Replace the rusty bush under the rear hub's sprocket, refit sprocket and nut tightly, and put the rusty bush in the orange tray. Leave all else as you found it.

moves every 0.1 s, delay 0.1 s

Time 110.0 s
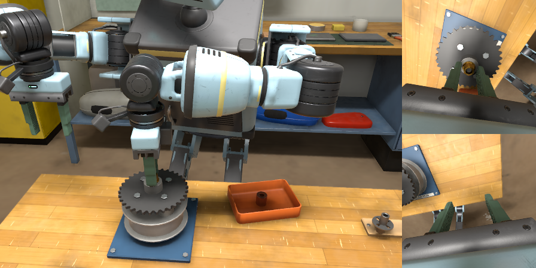C530 R418591410500600500400500508062e367555465 L474605391500600500487500599030e551558397

L500500500500448500500
L500500500500447500500
L500500500500447499500e500491502
L500500500500448499500
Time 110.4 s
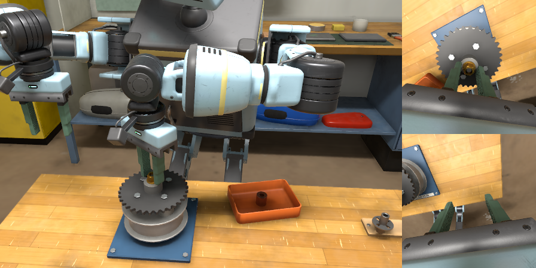C530 R418591410500600500400500508062e367555465 L474605391500600500419500559030e551556397

L500499500500447500500
L500499500500448500500
L500501500501447500500
L500500500500448500500
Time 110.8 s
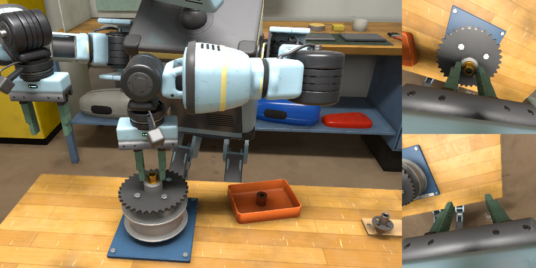C530 R418591410500600500400500508062e367555465 L474605391500600500402500482030e551553398

L500500500500459499500
L500500500500481499500
L500500500500495500500
hold
